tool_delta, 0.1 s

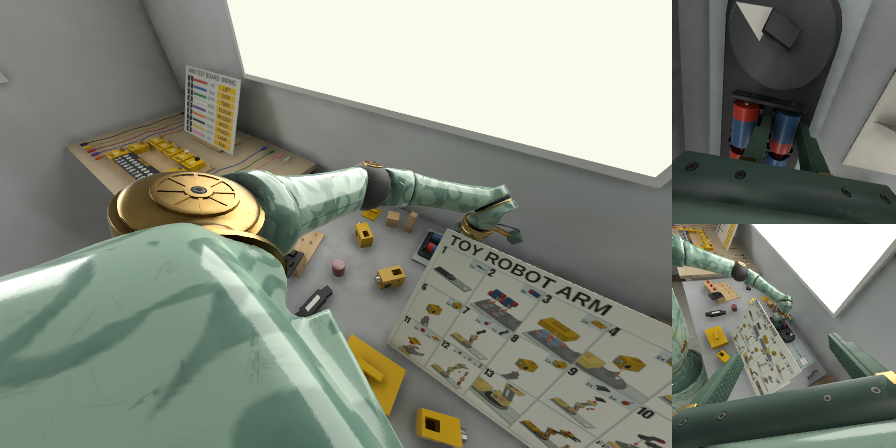R 444 13 -104, -20 53 82, 78 -42 46, 110. L 343 536 370, 0 100 -1, -58 -1 -82, 33. Base. Head 62 47. Camera 571, 0 73 69, 100 0 0

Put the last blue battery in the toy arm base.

R500500500 L500500480500500500499 B500500500
